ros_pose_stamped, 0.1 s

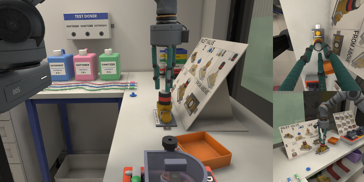R 537 178 124, 1 0 -100, 75 66 0, 38. Camera 464 -437 311, -4 95 -32, 100 3 -2
pose: {position: {x: 0.5370, y: 0.1776, z: 0.1236}, orientation: {x: 0.410, y: 0.912, z: -0.001, w: 0.004}}
gripper: {position: 0.0378}

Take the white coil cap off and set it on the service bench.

pose: {position: {x: 0.5371, y: 0.1776, z: 0.1156}, orientation: {x: 0.410, y: 0.912, z: -0.002, w: 0.008}}
gripper: {position: 0.0000}
